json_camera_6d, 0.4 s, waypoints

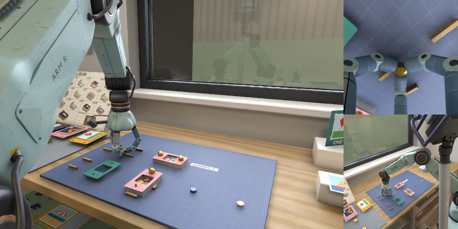R -165 130 769, 0 97 26, 18 -25 95, 12, tips 0 -14 132, 12 7 132, -13 7 132. Base. Camera 338, 0 -97 -26
{"arm": {"position": [-0.165, 0.130, 0.769], "rotation": [-0.984, -0.048, 0.174, 0.180, -0.254, 0.950], "gripper": 0.012, "thumb": [0.000, -0.014, 0.132], "index": [0.012, 0.007, 0.132], "middle": [-0.013, 0.007, 0.132]}, "base": [0.000, 0.000, 0.000]}

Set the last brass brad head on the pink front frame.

{"arm": {"position": [-0.147, 0.113, 0.713], "rotation": [-0.984, -0.048, 0.174, 0.180, -0.254, 0.950], "gripper": 0.000, "thumb": [0.000, -0.012, 0.131], "index": [0.010, 0.005, 0.130], "middle": [-0.009, 0.005, 0.131]}, "base": [0.000, 0.000, 0.000]}
